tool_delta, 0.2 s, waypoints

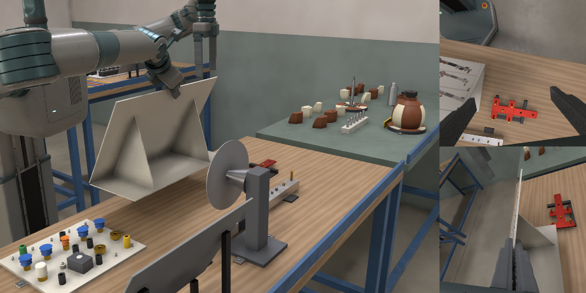R -134 291 1290, 14 62 77, 69 49 -53, 3. L -50 279 1599, 0 100 0, 31 0 95, 128. Base. Camera 648, 0 33 94, 100 1 0

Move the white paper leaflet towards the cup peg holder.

R493505460500501500497 L500500500500500500500
